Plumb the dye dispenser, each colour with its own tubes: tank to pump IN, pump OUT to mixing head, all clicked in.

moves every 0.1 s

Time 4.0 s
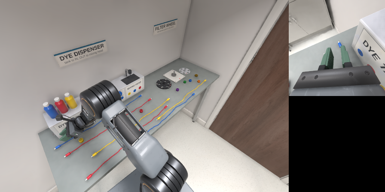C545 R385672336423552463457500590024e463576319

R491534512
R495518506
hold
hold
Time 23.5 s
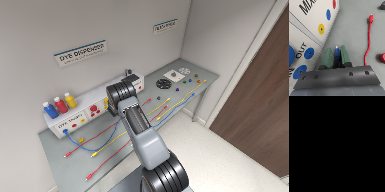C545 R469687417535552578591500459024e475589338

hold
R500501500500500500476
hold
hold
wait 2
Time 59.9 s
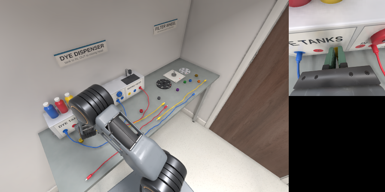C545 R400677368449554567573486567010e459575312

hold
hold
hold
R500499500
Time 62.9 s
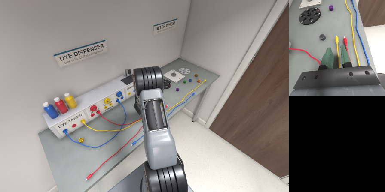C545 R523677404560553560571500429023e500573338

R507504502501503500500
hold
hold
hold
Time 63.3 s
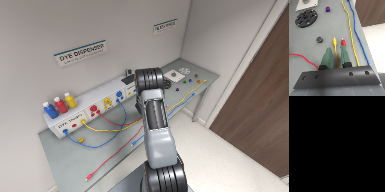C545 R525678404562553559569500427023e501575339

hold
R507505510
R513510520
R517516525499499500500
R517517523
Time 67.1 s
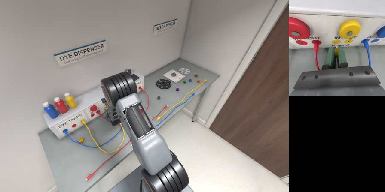C545 R435677391453550573571472565012e477573328

hold
hold
R497500504
R495501507500499500500
R494501507
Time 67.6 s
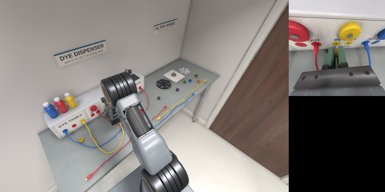C545 R434678393453550572571472565012e476574329

R496500505
R495499505
R494498507501500501500
R492497510
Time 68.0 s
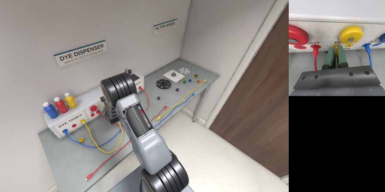C545 R432678395453551572571472565012e476575330

R490497511503500502500
R489496513
R487496514
R486495515504499503500
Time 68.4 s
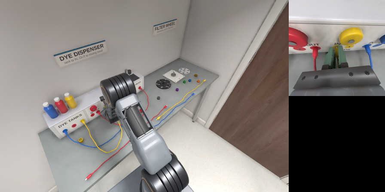C545 R431678396454551572571472565012e475575330

R485495516
hold
R489496512
R493498507502499502500
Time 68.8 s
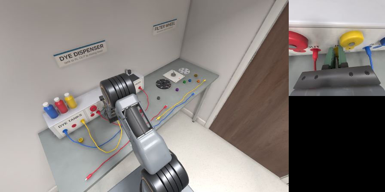C545 R430677397453551573571472565012e475576330

R498499502501500501500
R500500499500500500500
R501501497
R502501498
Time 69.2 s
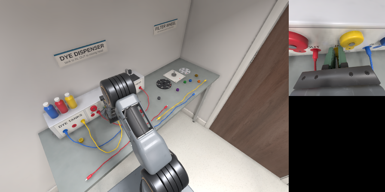C545 R431677396454551573571472565012e475575329

hold
hold
R500501498499500499512
R499501499
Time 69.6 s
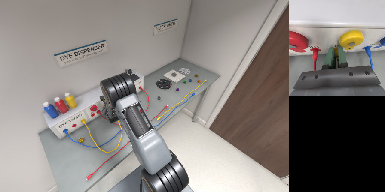C545 R431677396453550573571472565012e476575329

R499501500
R499501500
hold
hold
hold
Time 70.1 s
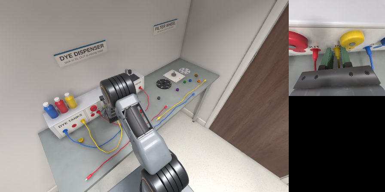C545 R431678396454551572571472565024e475575329

hold
R508493490500499498500
R515487479500499494500
R517486472499496486500
R513492470497494477500
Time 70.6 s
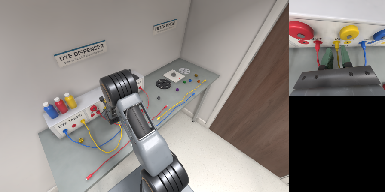C545 R435674389457556571566466567024e478568325

R509496467495490474500
R507498464493487475500
R505500462490485478500
R502501460488483480500
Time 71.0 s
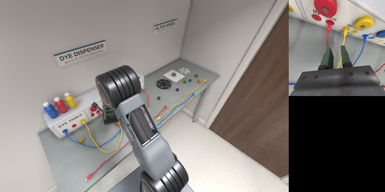C545 R439673374469575558539454580024e480560315

R500502459487480484500
R499502458486478487500
R500502459486477489500
R500502458485477490500
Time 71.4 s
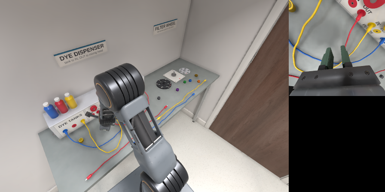C545 R439673359471588537509464593024e482555309

R500502458485476492500
R500501458484476495500
R500501458483475499500
R500500459482476502500
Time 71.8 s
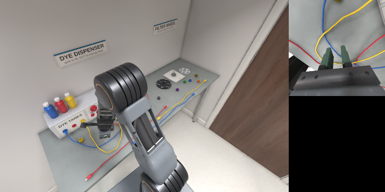C545 R439674340472596503469488594024e484553306

R499500460482478506500
R498500460482480510500
R498502461482481514500
R498504462482483516500
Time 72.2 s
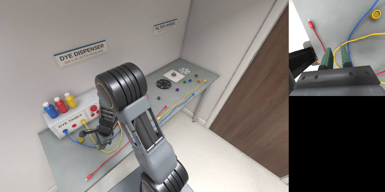C545 R439674323464589470443504582024e483554308

R498505463483486519500
R498507464483489521500
R498510467484493522500
R498511471487496521500
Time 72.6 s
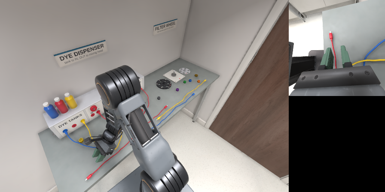C545 R438676308449566445429504570024e479562317

R499508482492499514500
hold
hold
hold
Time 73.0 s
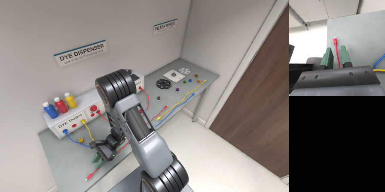C545 R437678303442555440428500570024e476567322

R493504491
R486509482500499500500
R483513477
R485515479500499500500
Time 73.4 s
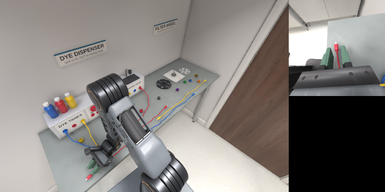C545 R432682296442555440427500569024e470570319

R490514485
R494512492
R498507497
hold
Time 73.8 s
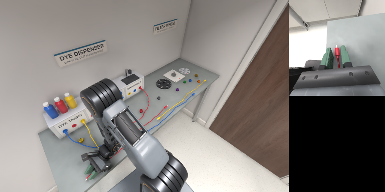C545 R430686293443555439427500569024e465574318

hold
R500501500500500500476
hold
hold
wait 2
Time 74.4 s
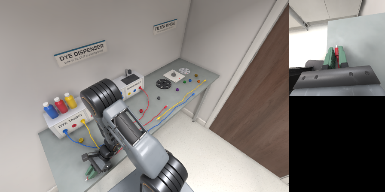C545 R430686293443555439427500569013e464574319

hold
hold
hold
R497490505503501494500
R494480510505502487500
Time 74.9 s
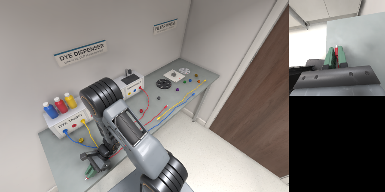C545 R429684294445560441428503569011e466572317

R492475515508504481500
R491480520511507480500
R488484526514512480500
R486488528515517482500
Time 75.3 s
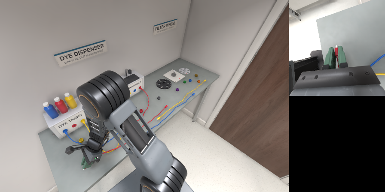C545 R426677302458579455436509577011e473558305

R485492529515520485500
R484495531515523489500
R483498531515525493500
R483499531515526496500
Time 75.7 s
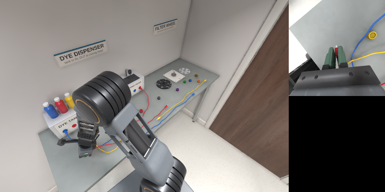C545 R418674316464593491469497595011e474555299

R483500531513527500500
R482500531512528503500
R483500531511528506500
R483499531511528508500
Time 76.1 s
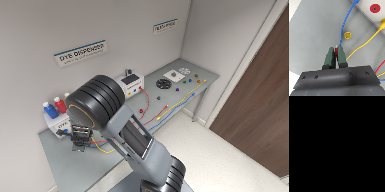C545 R411674329462590522508480598011e471557298

R484499530510527511500
R483500530510526513500
R482501529509524516500
R483503528507522519500
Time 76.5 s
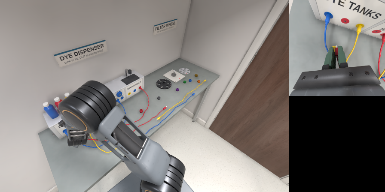C545 R403674342457576548546473585011e465561299

R483503526505520522500
R484505525503518523500
R484508523502515522500
R485510520501511519500
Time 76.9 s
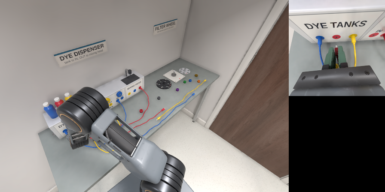C545 R397675351449561561569486571011e458570303

R489507513500506512500
R495503506
R499500502
hold
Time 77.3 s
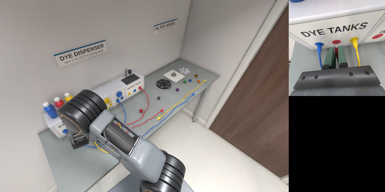C545 R394677354446555564574493567011e455574305

hold
hold
hold
hold
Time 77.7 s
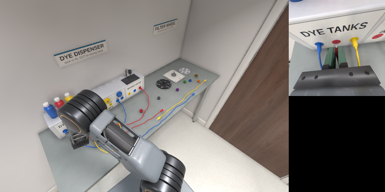C545 R394677354447555564574493567011e455574305

R499501503
R497501505500501500500
R496501505
R496500503
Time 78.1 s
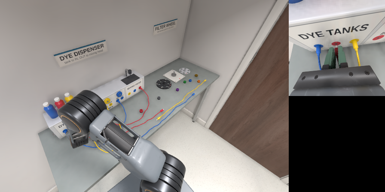C545 R393678356447555565574493567011e455575305

R497499503
R498499503
R496499505500500501500
R494499506501500501500
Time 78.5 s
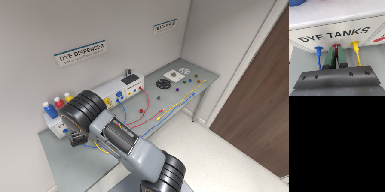C545 R392678357447555564574493567011e455575306

R492498508502500502500
R490498511502499502500
R488497512502499503500
R487496513
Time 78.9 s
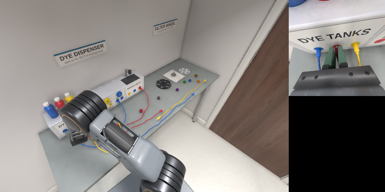C545 R390678358447556564574494567011e454576307

R486496514
R485495515504500504500
hold
R489497511
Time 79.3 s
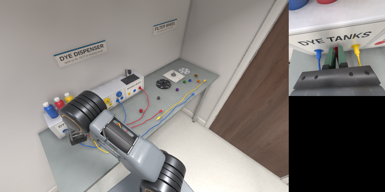C545 R389677359446555564574494567011e454576308

R493498507502500502500
R498500502501500500500
R500501500500500500500
R502501499500500500500
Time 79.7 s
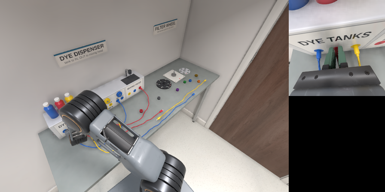C545 R390677358446555564574493567011e455576307

R502501498
hold
hold
R501501500499500499513
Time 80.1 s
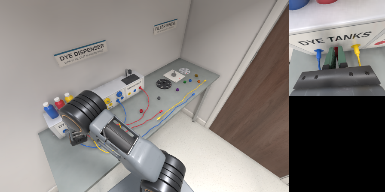C545 R390677358446555564574493567010e455576306

R500501500
R500501500
R500501500
hold
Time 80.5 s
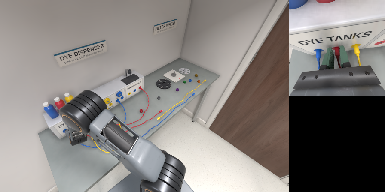C545 R390678358447556564574493567020e455576307

hold
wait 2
R511492492
R524486485500502500500
R542484488499507499500
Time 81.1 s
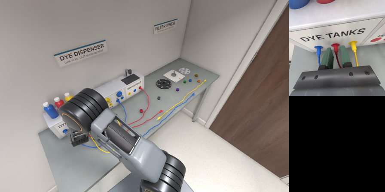C545 R395675355447556564574493567024e457572305

R554489498497513498500
R561494510496518499500
R562498517497520499500
R564501521498521499500
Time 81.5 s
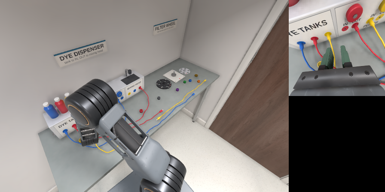C545 R418671358463559572587495549024e465563305

R564501522498522498500
R565501522499524499500
R564500521500524499500
R565501521500524499500
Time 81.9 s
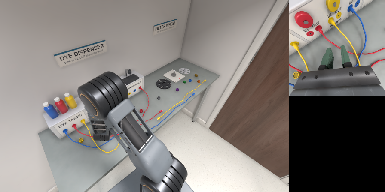C545 R441672365485561578597494524024e472561309

R565500521500525500500
R566500520501527500500
R565500519502527500500
R565500519503527500500
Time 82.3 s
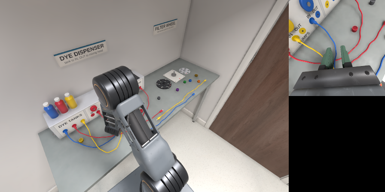C545 R470671374516560578599494484024e479560315

R566500520503528501500
R565501519504528501500
R565502518504529501500
R563506517504528500500
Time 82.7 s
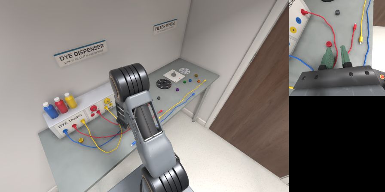C545 R497672382545557569585497448024e487563324

R559511516504527500500
R548515513503522500500
R535515509502517500500
R520510505501510499500
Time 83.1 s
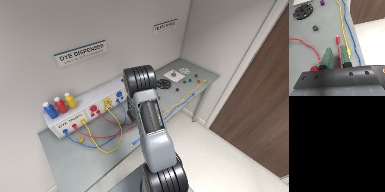C545 R517677387564554554565500424024e494569333

hold
hold
hold
hold
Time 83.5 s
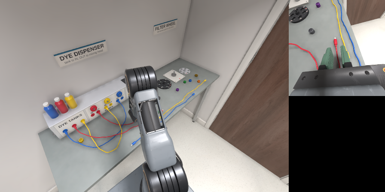C545 R519678388566553552562500421024e494571335

R508505508
R516510517
R521515522500499500500
R519516520
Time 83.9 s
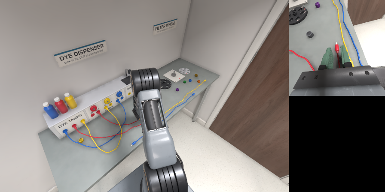C545 R525683394566553553562500422024e498575339

R514516513
R508513507
R502507502
hold
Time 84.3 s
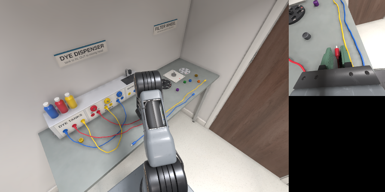C545 R528687397566553553563500422024e500580343

R500502500500500501476
hold
hold
hold
hold
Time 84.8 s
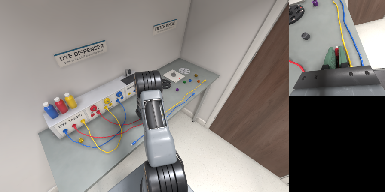C545 R528687397566553553562500422012e500580343

hold
R499502501
hold
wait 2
R494488499500496500500
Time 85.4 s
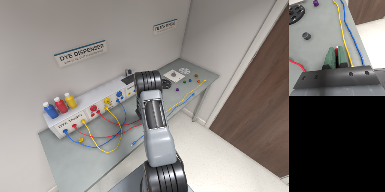C545 R528687397566553553563500422011e500580343

R485474497500491500500
R470466493500484499500
R456469489499478497500
R446479487497474497500
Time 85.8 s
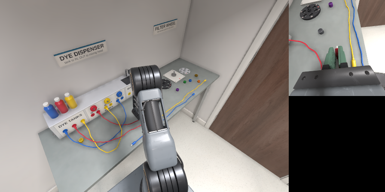C545 R516675394554553565578498437011e497568333

R442490485496473497500
R439497484495472496500
R437500484496472496500
R437501483497472496500
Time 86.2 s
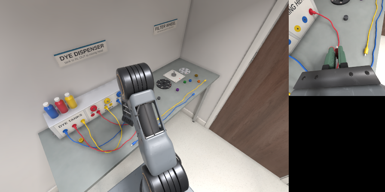C545 R492672388529555578595491472011e489563326

R436501483497471497500
R436500482498471497500
R435500482499472497500
R434501481500472498500
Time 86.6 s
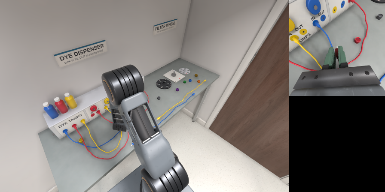C545 R466672381499557582598486512012e481562320

R434501481500473498500
R435501480501473498500
R435501482502474498500
R436503487503475499500
